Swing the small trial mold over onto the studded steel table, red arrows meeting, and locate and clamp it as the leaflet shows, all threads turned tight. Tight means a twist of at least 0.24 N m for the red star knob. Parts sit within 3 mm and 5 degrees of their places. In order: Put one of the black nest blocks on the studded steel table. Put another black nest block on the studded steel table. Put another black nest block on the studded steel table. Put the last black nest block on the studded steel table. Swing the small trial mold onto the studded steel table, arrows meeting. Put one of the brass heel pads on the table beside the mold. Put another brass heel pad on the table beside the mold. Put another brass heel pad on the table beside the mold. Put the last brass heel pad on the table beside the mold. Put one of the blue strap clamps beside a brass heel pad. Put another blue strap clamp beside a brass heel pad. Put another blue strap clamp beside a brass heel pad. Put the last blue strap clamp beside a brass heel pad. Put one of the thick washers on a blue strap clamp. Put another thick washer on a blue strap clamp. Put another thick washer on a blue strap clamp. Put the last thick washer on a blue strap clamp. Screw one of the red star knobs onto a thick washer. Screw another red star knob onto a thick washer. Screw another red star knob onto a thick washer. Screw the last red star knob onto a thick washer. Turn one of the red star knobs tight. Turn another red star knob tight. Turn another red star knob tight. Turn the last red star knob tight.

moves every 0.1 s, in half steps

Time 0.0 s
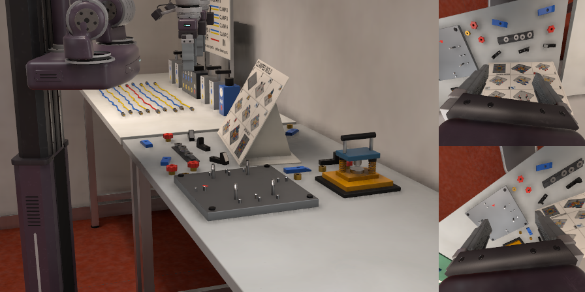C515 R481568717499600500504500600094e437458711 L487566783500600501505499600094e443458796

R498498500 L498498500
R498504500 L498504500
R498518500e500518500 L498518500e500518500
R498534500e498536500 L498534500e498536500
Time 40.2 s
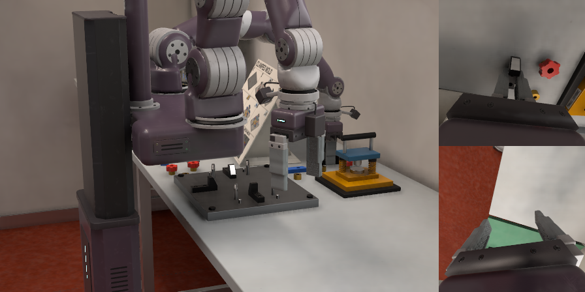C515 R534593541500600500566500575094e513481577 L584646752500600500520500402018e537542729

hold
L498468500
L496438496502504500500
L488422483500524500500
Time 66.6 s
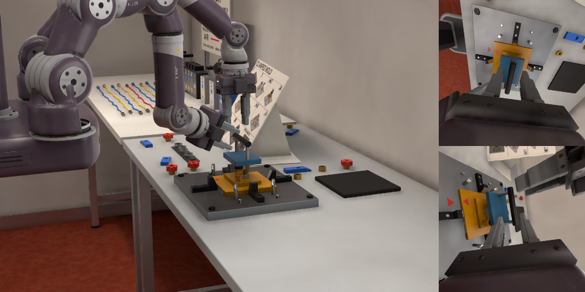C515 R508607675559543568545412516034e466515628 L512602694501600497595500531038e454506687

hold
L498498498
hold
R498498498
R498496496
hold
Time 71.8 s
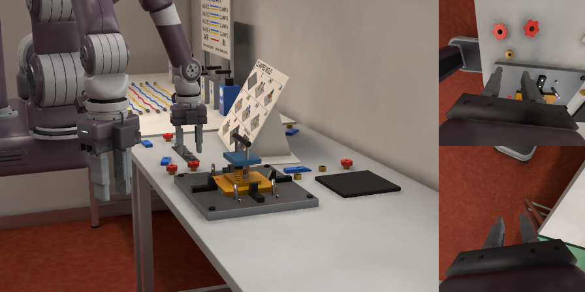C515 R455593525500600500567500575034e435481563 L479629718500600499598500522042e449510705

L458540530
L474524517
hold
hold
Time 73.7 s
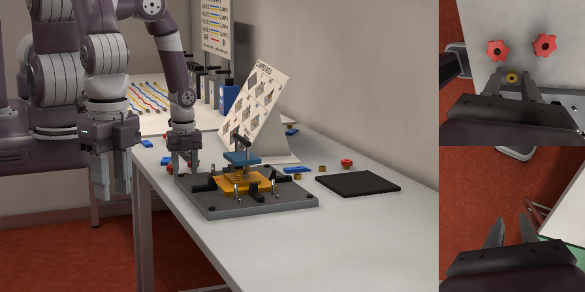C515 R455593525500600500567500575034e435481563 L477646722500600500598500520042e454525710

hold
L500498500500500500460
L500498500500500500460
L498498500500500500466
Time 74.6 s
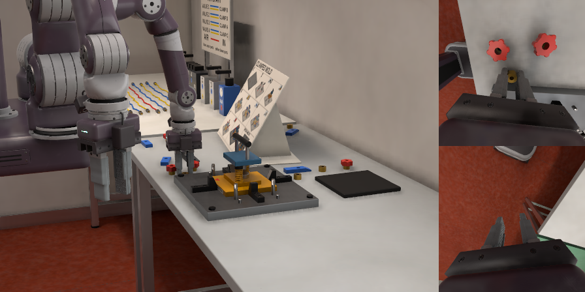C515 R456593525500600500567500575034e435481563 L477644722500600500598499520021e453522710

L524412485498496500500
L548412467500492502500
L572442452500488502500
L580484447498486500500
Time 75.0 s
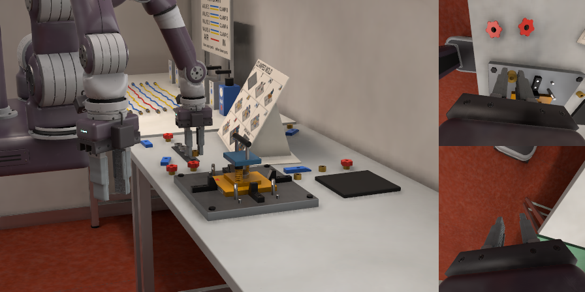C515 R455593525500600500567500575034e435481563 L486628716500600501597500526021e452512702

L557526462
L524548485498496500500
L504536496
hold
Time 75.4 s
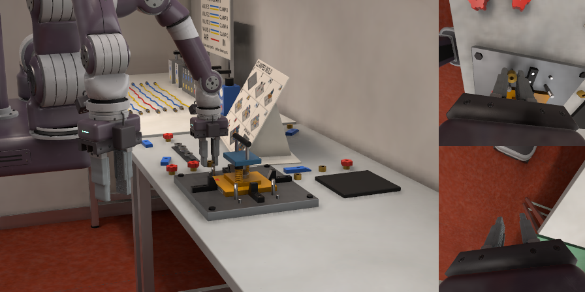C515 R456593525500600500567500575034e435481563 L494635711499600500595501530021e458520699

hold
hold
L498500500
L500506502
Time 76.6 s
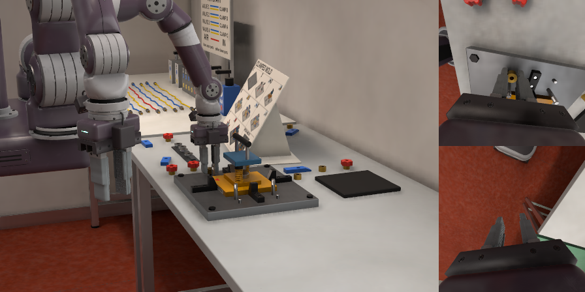C515 R456593525500600500567500575034e435481563 L494639710500600500595500530021e459523700

L498508500
L498508502
L498508502
L498506502500500498500
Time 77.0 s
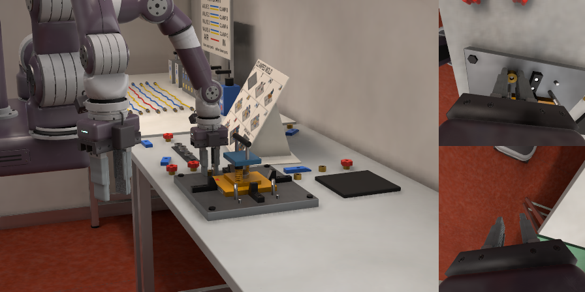C515 R455593525500600500567500575034e435481563 L494641710500600500595500530021e460525700

hold
hold
L498500502
hold
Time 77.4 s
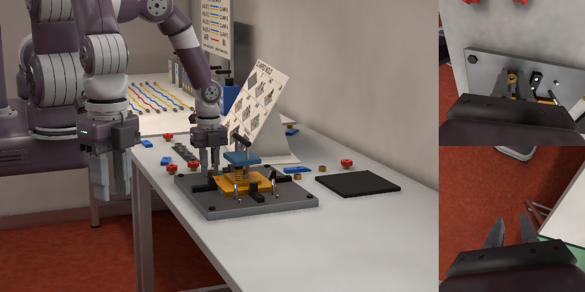C515 R455593525500600500567500575034e435481563 L494641710500600500595500530021e460525700

hold
hold
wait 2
L498500500500500500512
hold
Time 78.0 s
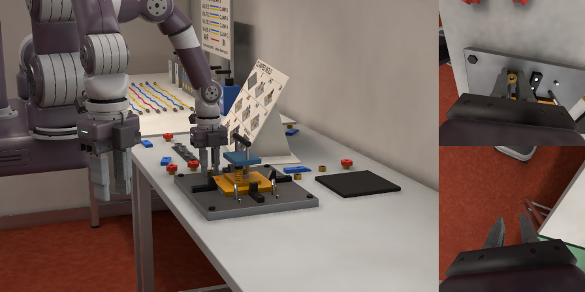C515 R455593525500600500567500575034e435481563 L494641710500600500595500530033e460525700

L498498502
hold
hold
L498498500
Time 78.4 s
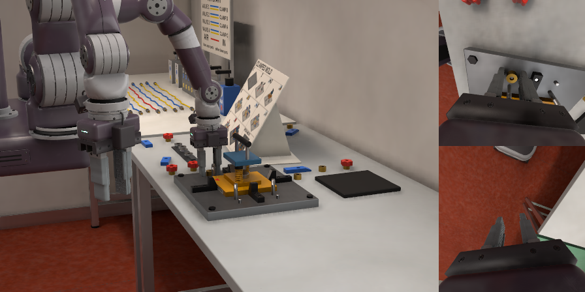C515 R456593525500600500567500575034e435481563 L494641710500600500595500530033e459524700

L498484500
L498458500
L492434497500494502500
L485420490500480502500
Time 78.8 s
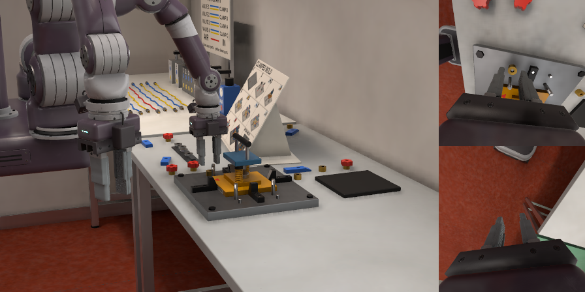C515 R456593525500600500567500575034e435481563 L494631710500600500594500534033e457518699

L472434481500458500509
L455468469500434500500
L448494462498422502500
L448504462498422502500
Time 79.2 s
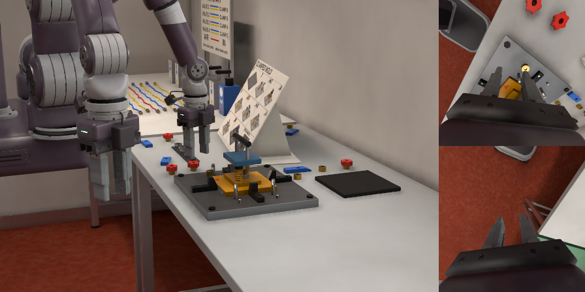C515 R455593525500600500567500575034e435481563 L485625703500600500568500574042e451508695

L455506469498432502500
L463506474498446502500
L476504483500466500500
L489502495500484500500
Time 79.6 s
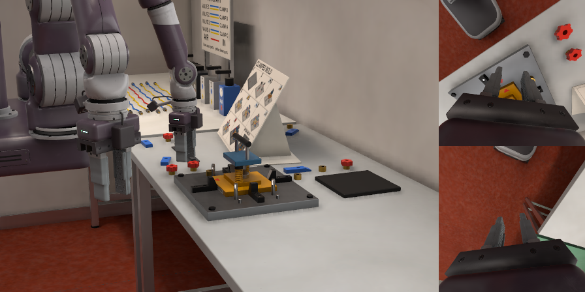C515 R455593525500600500567500575034e435481563 L479626698500600500540500592042e449506692

L496498500
hold
hold
B503501500
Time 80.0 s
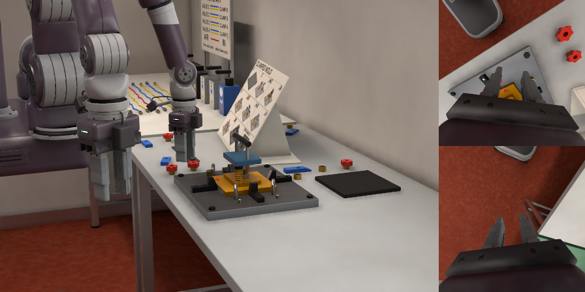C515 R455593525500600500567500575034e435481563 L478626698500600500538500592042e449506692

B512502500
B525505500
B537508500
B548510500
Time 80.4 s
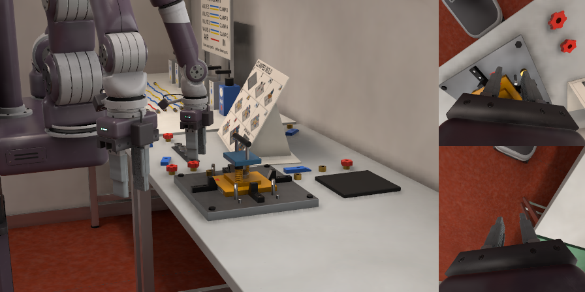C515 R465593531500600500567500575034e444481568 L488626704500600500538500592042e458506697

L507504507 B556511499
B561512499
B562513500
B560512500
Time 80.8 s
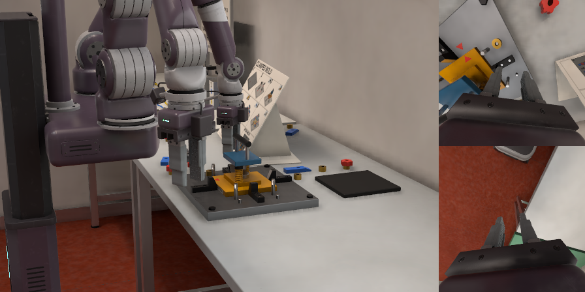C515 R489593544500600500567500575034e466481580 L512626717500600500538500592042e480506709

B557511500
B550510500
B540508500
B529506499
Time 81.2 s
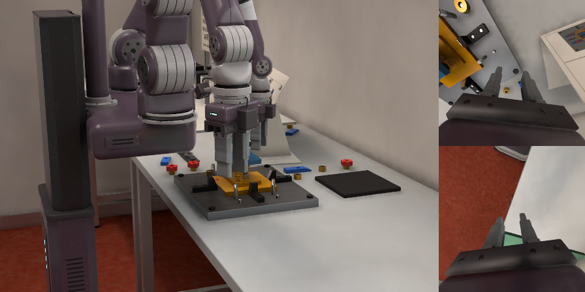C515 R506593554499600500567501575034e485481591 L529627727500600500539500592042e499506720

B516503499
hold
hold
hold
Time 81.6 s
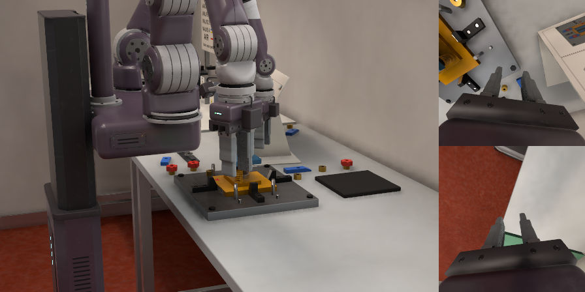C515 R508593555500600500567500574034e488481593 L532626728500600500539500592042e503506722

hold
hold
hold
hold
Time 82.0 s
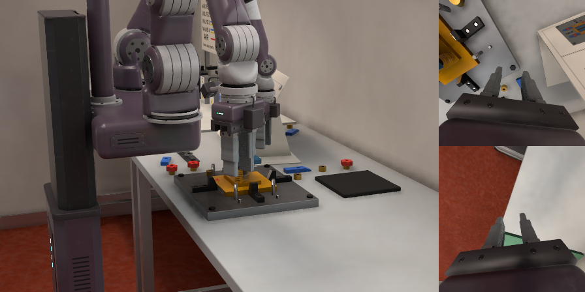C515 R509593555500600500567500574034e488481593 L532626728500600500539500592042e503506722

hold
L528504505500480500500
L563512511500460500500
L593520514500442500500
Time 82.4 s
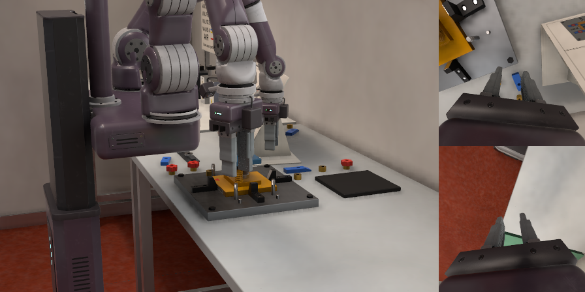C515 R508593555500600500567500574034e488481593 L538627729500600500525500597042e506510722

L613524517500430500500
L617526519500426498500
L613524519500430498500
L593518514498442498500
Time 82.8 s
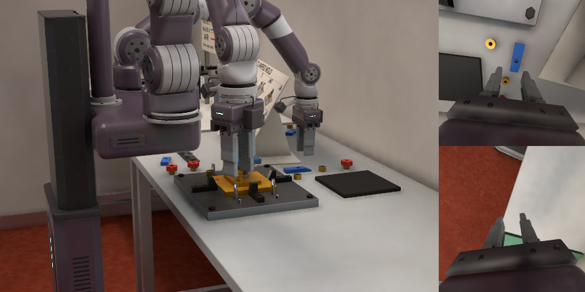C515 R509593555500600500567500574034e488481593 L565633733499600500469499595042e517525723

L567514510498456496500
L536508506500476496500
L510502503500492498500
hold
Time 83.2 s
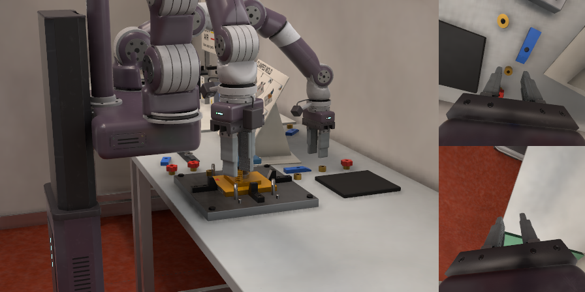C515 R509593555500600500567500574034e488481593 L572635734499600500454500589042e520533724

L498498502500500498500
hold
L502500500
L512514499
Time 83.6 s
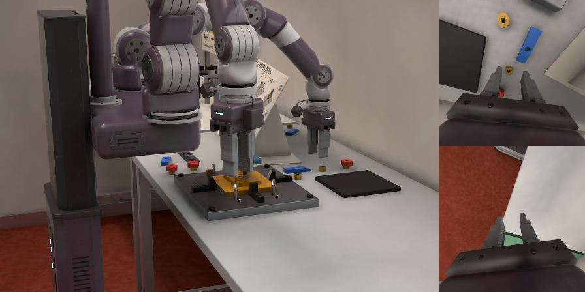C515 R509593555500600500567500574034e488481593 L573635734500600500454500589042e520533724

L520530500
L514542500
L504544500
L498536502
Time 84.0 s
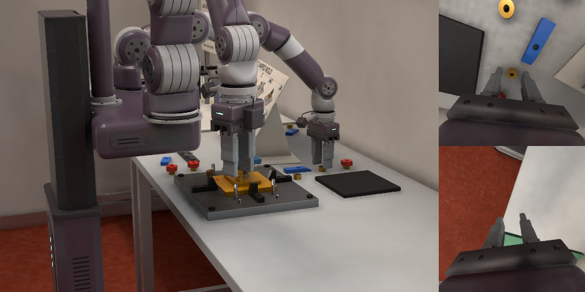C515 R509593555500600500567500574034e488481593 L576644734500600500454500589042e522543724

L498522502
L498510500
hold
hold
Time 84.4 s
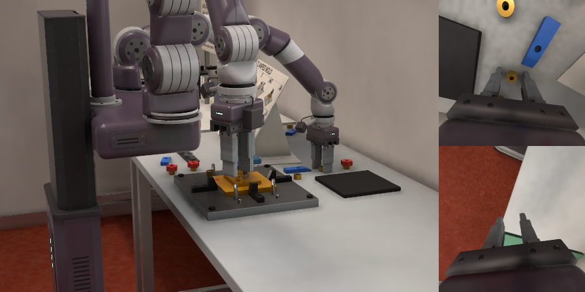C515 R509593555500600500567500574034e488481593 L576646734500600500454500589042e523546724

L498498502500500498460
L498498502500500498460
L498498502500500500466
hold
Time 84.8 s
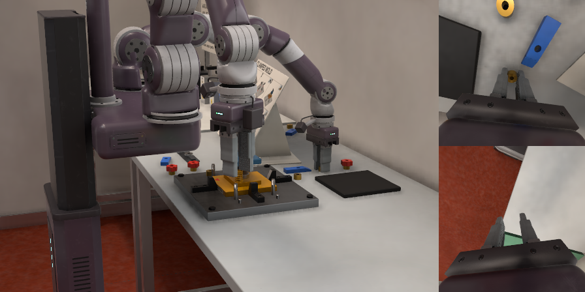C515 R509593555500600500567500574034e488481593 L576646734500600500454500589021e522545724

hold
hold
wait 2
L498470500
L494440499498504500500
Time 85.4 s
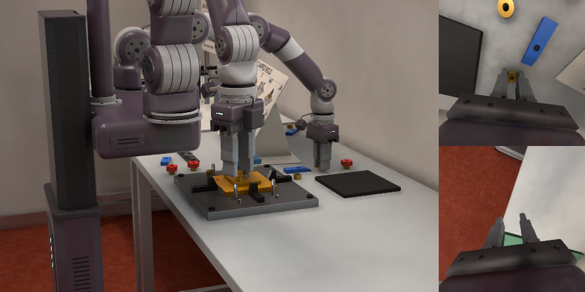C515 R509593555500600500567500574034e488481593 L576642734501600500455500589021e522544724

L477420493498518500500
L453420489500536502500
L426442482502560502500
L404466475502580502500
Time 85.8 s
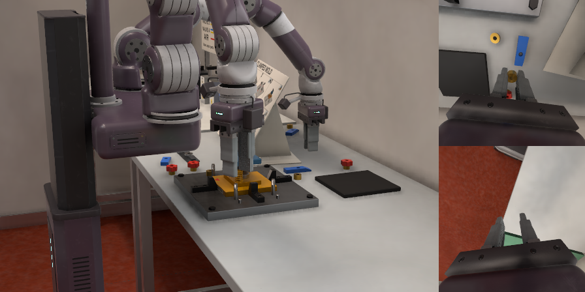C515 R509593555500600500567500574034e488481593 L564629731501600500487500599021e517525722

L395480470500588502500
L393484470500590502500
L392486472500590502500
L394486472500590502500
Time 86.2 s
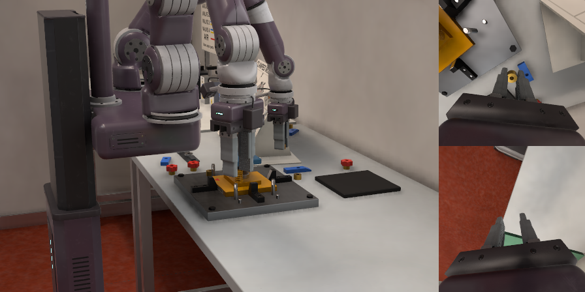C515 R509593555500600500567500574034e488481593 L542626724501600500550500586021e508511719

L394486472502590502500
L394490472502588502500
L404508473500580502500
L422530479500566502500
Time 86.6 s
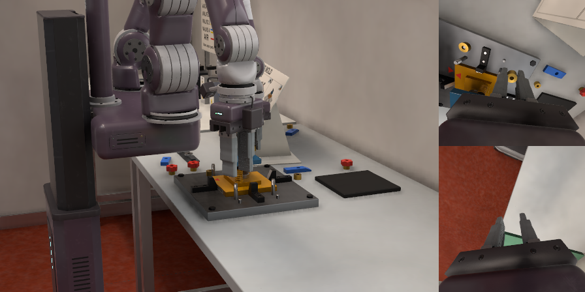C515 R508593555500600500567500574034e488481593 L522627718500600500591500542021e500504716

L453546489500540500500
L478548496500516500500
L492530499
L498510502
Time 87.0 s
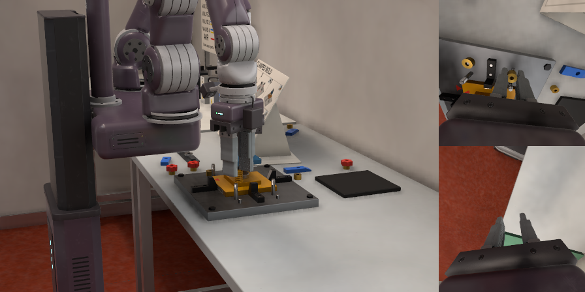C515 R509593555500600500567500574034e488481593 L518635717500600500595500530021e503510716

hold
hold
hold
L500502502
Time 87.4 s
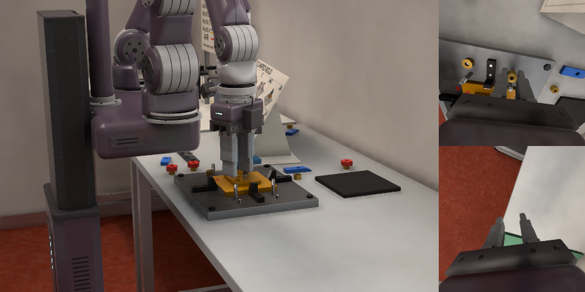C515 R508593555500600500567500574034e488481593 L518635717500600500595500530021e503510716

L500508502
L500510504
L500510504
L500510502
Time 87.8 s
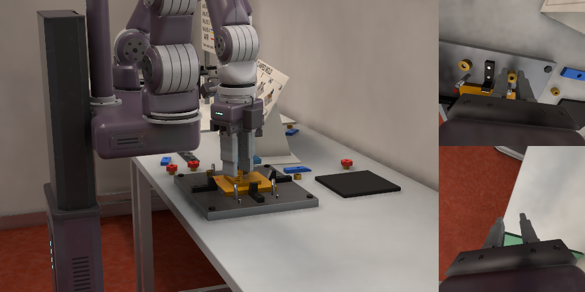C515 R509593555500600500567500574034e488481593 L518637718500600500595500530021e505512716

L500508502
L500508502
L498508502
L498510502
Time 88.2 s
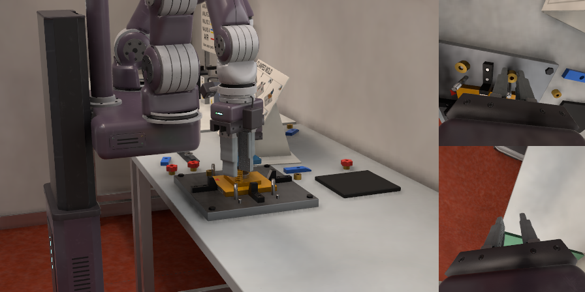C515 R509593555500600500567500574034e488481593 L518639718500600500595500530021e506514716

L498508502
L498508500
L498508500
L498506502
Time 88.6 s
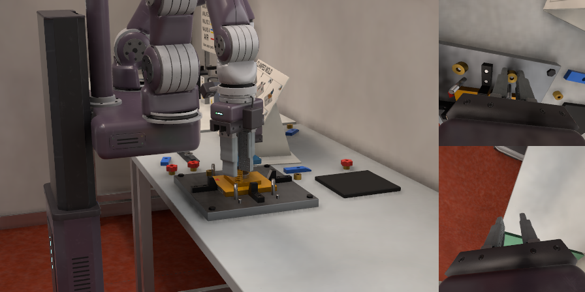C515 R508593555500600500567500574034e488481593 L518641718500600500595500530021e507516716

L498504502
hold
hold
L500500502
hold
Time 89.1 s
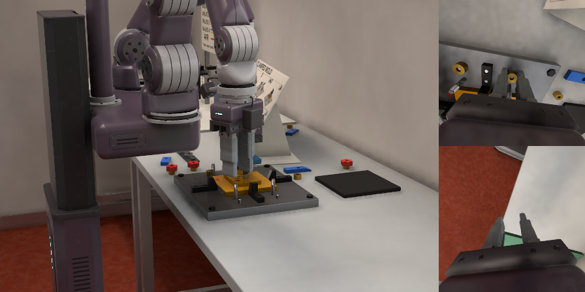C515 R508593555500600500567500574034e488481593 L518641718500600500595500530021e507516717

hold
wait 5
L498500502500500500512
hold
L498502502
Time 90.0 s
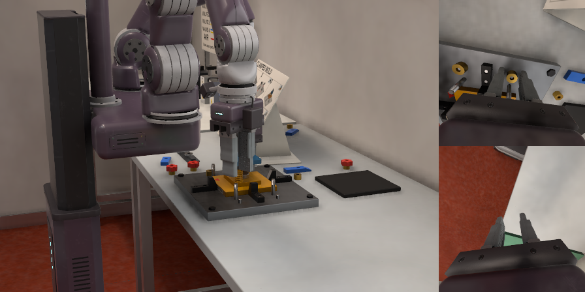C515 R509593555500600500567500574034e488481593 L518641718500600500595500530033e507516717

L498502502
hold
hold
L498496500
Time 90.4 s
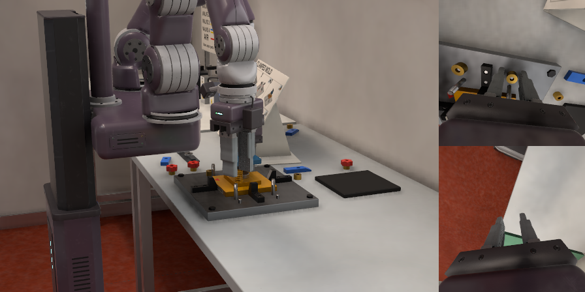C515 R509593555500600500567500574034e488481593 L518642718500600500595500530033e507516717

L498474500
L502448500
L514430502498488500500
L528426499498470500509
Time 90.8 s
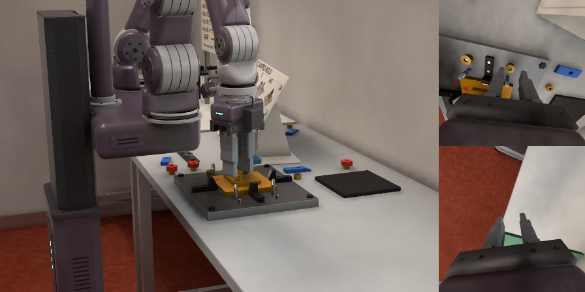C515 R508593555500600500567500574034e488481593 L520630718500600500593500536035e502508716

L553458498500446500500
L575498498500426502500
L585522499498414502500
L585526499498414500500
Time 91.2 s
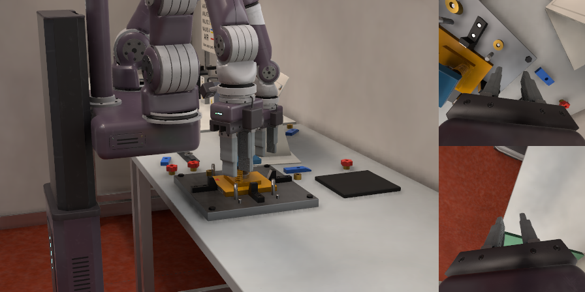C515 R509593555500600500567500574034e488481593 L536630717499600500560501580042e505509715

L581526499500418498500
L575522498500424498500
L561518499500436498500
L546514499498452498500
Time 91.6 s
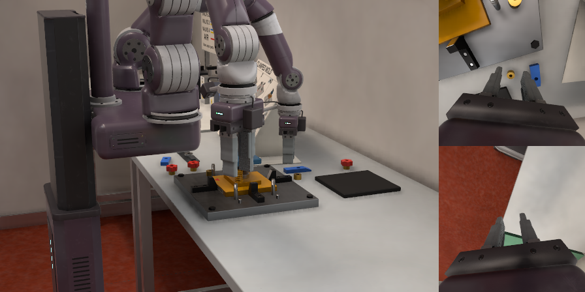C515 R509593555500600500567500574034e488481593 L551634717499600500513500599042e513518714

L526508501498474498500
L508502501500490498500
hold
hold
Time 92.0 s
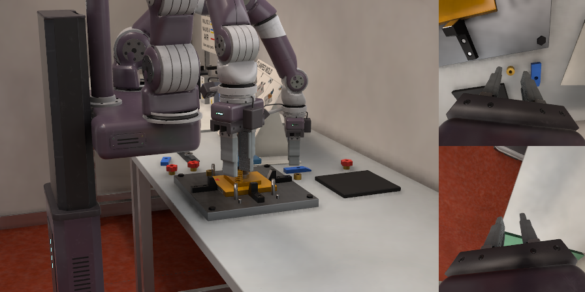C515 R509593555500600500567500574034e488481593 L553635717500600500505500600042e514520714

L498498502
hold
L504506500
L512522499
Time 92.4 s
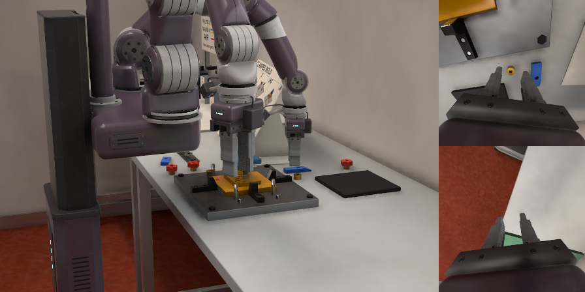C515 R509593555500600500567500574034e488481593 L553636717500600500505500600042e515521714

L514536500
L506542501
L500538500
L496528500
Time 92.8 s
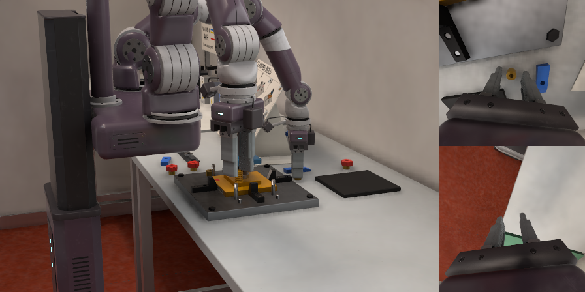C515 R509593555500600500567500574034e488481593 L556645716500600500505500600042e518529714

L498516502
hold
hold
L496498500500500498460
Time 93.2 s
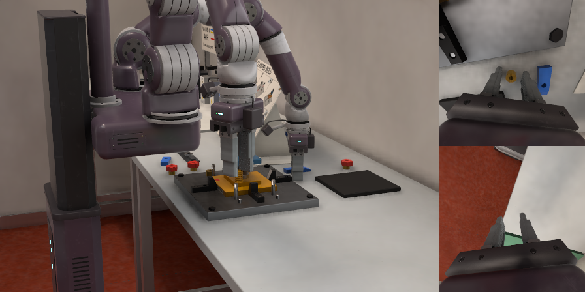C515 R509593555500600500567500574034e488481593 L556646716500600500505500600042e518531714

L496498500500500500460
L498498502500500500462
hold
hold
hold
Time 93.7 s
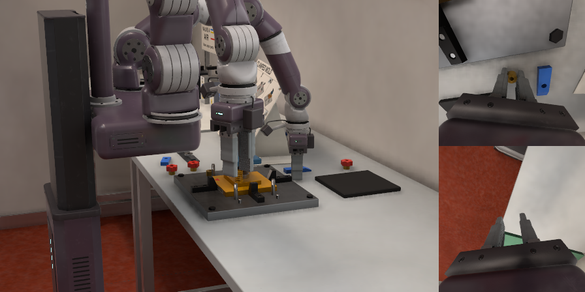C515 R509593555500600500567500574034e488481593 L555646716500600500505500600021e518531714

L498466500
L497432494500496500500
L487418468498474500500
L477422439498448500500
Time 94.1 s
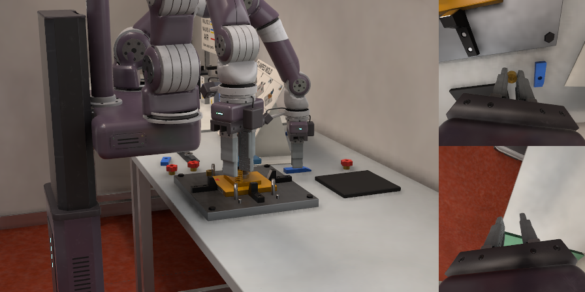C515 R509593555500600500567500574034e488481593 L555635713501600500497500600021e515521712

L466444412500426502500
L458470393500410502500
L457484384498402502500
L455484382496400502500
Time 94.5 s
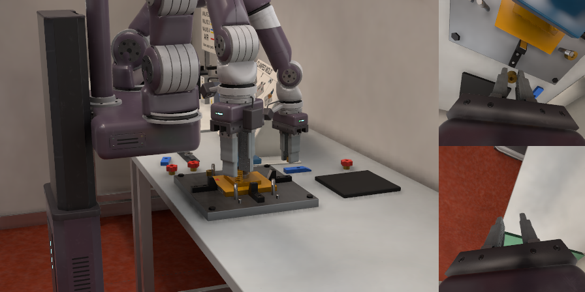C515 R509593555500600500567500574034e488481593 L547627692501600501439499580021e509512698

L455484382496400502500
L455488384498400502500
L458502391498406500500
L463522403498420500500
